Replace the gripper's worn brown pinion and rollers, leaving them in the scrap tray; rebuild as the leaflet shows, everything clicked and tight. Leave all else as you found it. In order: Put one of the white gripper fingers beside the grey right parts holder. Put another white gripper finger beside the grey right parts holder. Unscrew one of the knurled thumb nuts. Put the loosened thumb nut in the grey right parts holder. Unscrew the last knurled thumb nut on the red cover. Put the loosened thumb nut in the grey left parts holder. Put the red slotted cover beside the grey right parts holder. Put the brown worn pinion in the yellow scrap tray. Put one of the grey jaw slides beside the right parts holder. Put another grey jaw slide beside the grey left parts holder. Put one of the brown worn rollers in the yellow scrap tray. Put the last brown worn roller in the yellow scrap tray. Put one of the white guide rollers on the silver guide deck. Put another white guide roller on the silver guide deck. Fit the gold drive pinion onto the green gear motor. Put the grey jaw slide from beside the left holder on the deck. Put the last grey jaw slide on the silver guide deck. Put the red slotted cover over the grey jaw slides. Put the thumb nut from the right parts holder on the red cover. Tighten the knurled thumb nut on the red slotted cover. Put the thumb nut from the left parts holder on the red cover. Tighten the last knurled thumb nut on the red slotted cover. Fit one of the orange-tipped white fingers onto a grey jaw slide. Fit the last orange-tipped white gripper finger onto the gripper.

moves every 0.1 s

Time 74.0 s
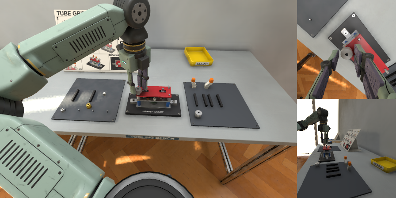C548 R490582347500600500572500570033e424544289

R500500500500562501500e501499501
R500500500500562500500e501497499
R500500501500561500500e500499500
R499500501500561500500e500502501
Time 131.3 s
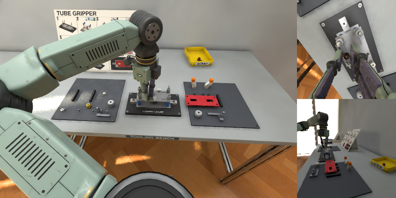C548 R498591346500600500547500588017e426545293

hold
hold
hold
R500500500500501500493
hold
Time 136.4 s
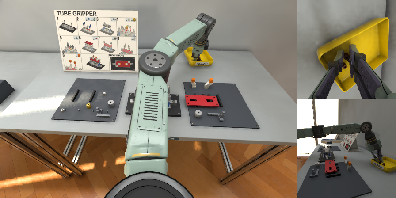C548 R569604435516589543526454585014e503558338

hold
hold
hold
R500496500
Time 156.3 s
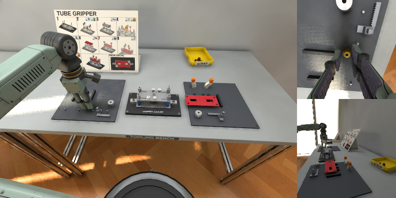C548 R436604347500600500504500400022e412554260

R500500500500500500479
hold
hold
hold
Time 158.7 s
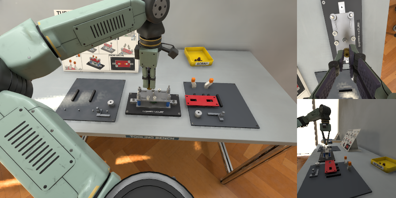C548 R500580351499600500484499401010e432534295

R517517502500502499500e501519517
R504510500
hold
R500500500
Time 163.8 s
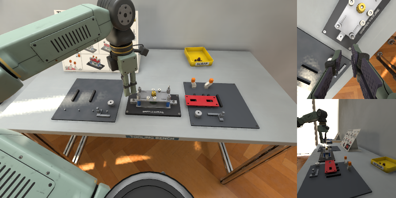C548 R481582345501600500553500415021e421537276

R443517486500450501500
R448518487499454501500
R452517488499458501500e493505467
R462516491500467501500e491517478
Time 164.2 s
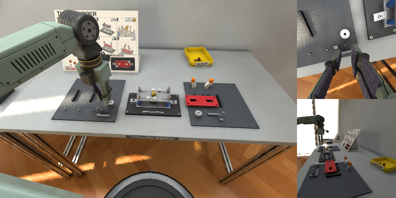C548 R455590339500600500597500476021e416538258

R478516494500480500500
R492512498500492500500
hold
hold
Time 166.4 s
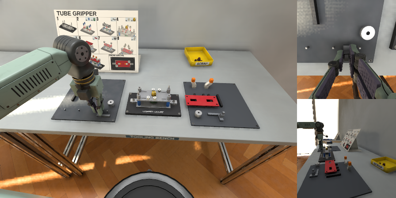C548 R449603338500600500600500494012e413546255

hold
hold
R500495500
R500487500
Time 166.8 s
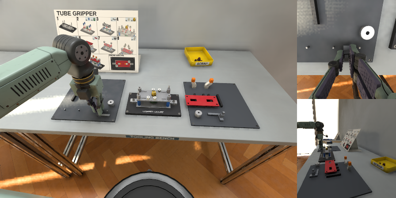C548 R449602338500600500600500494011e413546255

R507476502501500500500
R519467505502500500500
R533462509503500500500
R543462512503500500500e511480524
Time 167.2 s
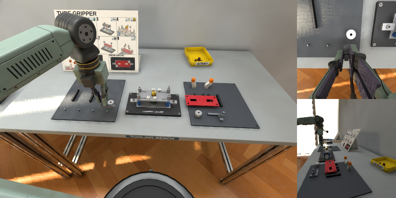C548 R456590340500600503600500494011e416540258

R550465514504500500500e509491534
R552468514505500499500e510493536
R553475514505500499500e513491536
R556484515505500499500e515497542
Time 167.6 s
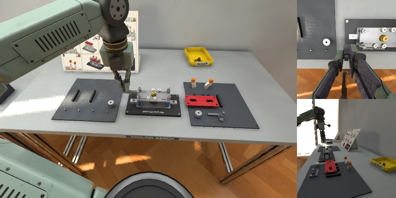C548 R477577345500600509600500494011e421535272

R553498515505500499500e515501540
R541514512504500499500e511505531
R525521507e503516524
R511520503e497522515
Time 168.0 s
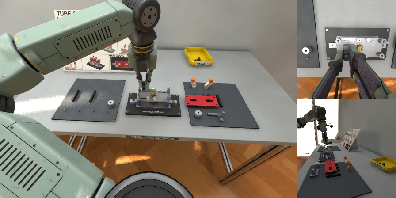C548 R496581350501599514600500494011e425538287

R503515501501500500500e496516506
hold
hold
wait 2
R499501500
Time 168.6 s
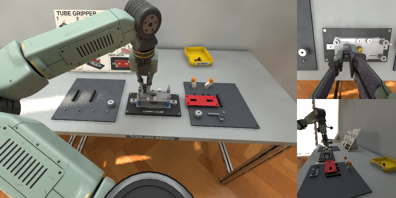C548 R496584350501599515600500494011e425541288

R500502500
R500504500500501499500
R500504501
R500503501
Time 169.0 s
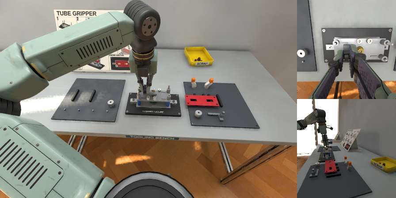C548 R496585350501599515600499494011e424542288

R500503501
R500503499
R500502498499500500500
R500501498497500501500
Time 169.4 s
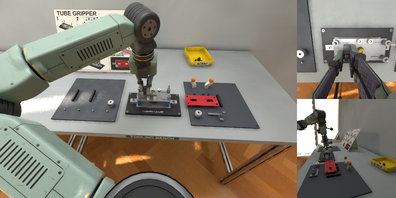C548 R496586350502599515600499494011e424543288

R500502500495500501500
R500504502496500500500
R500504502497500500500
R500503501
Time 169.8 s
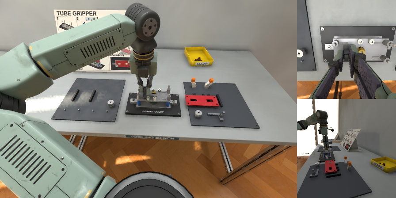C548 R496587351501600509600500494011e425543291

R500503501
R500503500
R500501498
R500501499497500500500
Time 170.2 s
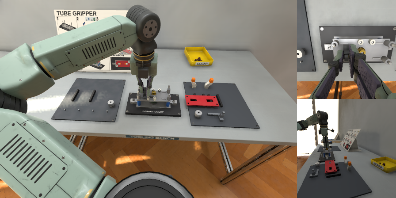C548 R496589351501600509600500494011e425543291

R500501501494500500500
R500502502493500500500
R501502502496500500500
hold
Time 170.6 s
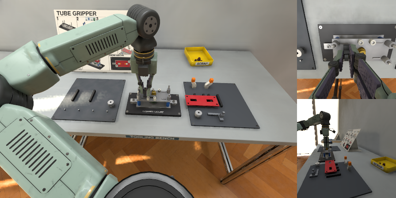C548 R496589351501600501600499494011e427543294

R500501501
hold
hold
R500501501500500500510
hold
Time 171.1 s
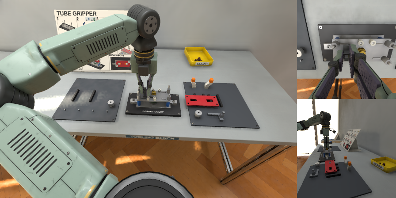C548 R496589352500600500600500494014e427543294

R500501500
hold
hold
hold
R500496500
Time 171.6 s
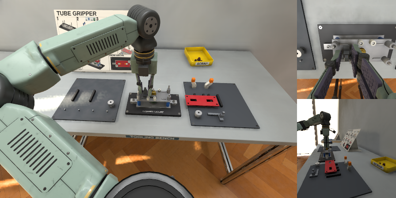C548 R496590351501600500600500494022e427543294

R500489500
R501479500500501500500
R503471499500504500500
R513473497500516500500
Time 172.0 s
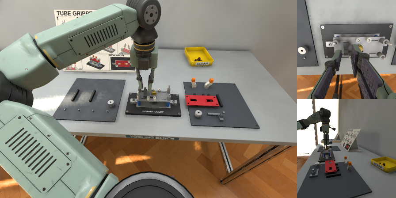C548 R497582351501600501600500491021e429540294

R529485493500534500500
R541497490500547501500
R545502489500553501500
R544505488500554501500e523508531
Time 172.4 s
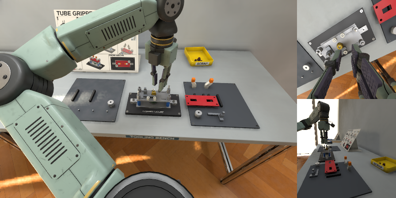C548 R511578348500600500578500437022e436542304

R544506488500553500500e523501525
R544508488499552500500e525504526
R545509489499553500500e528510529
R543511490500552499500e529502523
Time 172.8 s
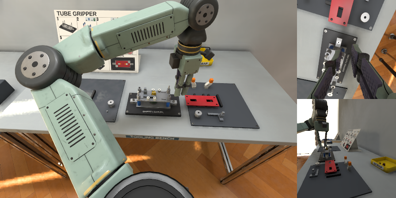C548 R530581343499600500512500401022e447544316

R544511489500553499500e531501522
R543510488500552500500
R544510489500553500500e537509524
R543511489500552499500e535501517
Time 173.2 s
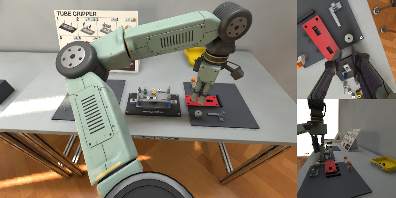C548 R548586338499600500440500420022e461546326

R544510488500553499500e537504517
R542510489500551500500e539511518
R541512490500549500500e540512516
R533513492500539499500e529502508
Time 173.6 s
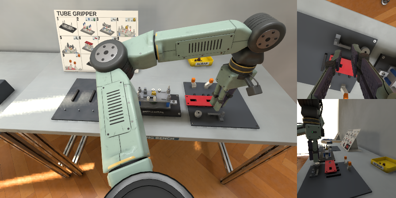C548 R566591333499600500402499483021e478549333

R519513495500524499500e514496502
R508510498500511499500
R502505499
hold
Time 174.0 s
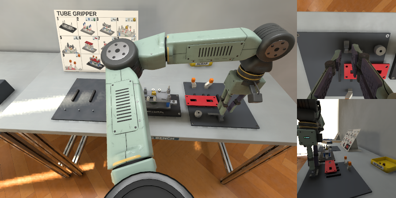C548 R571595332500600500400500505022e482548334

R500499500500500500500
hold
hold
R500505500
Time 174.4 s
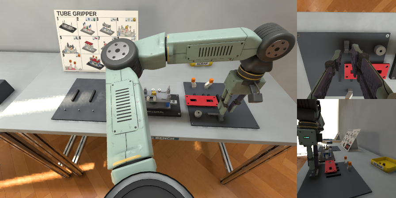C548 R571595332500600500400500505022e482548334

R500510500500501500500
R500516500
R500518500
R500515500
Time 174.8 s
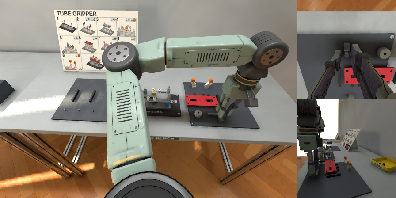C548 R571600332500600500400500506021e482551334

R499510500
R499505500
hold
hold
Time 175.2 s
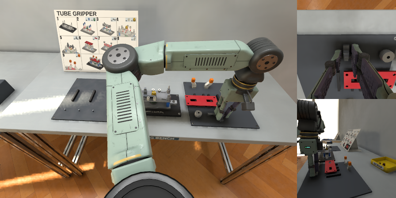C548 R571603332500600500400500506021e482552335

hold
R500500500500500500486
hold
hold
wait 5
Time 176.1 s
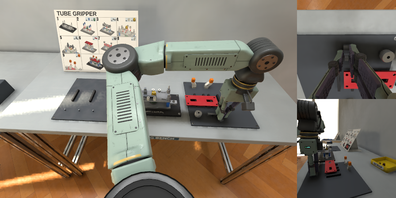C548 R571603332500600500400500506012e482552335

hold
hold
hold
hold
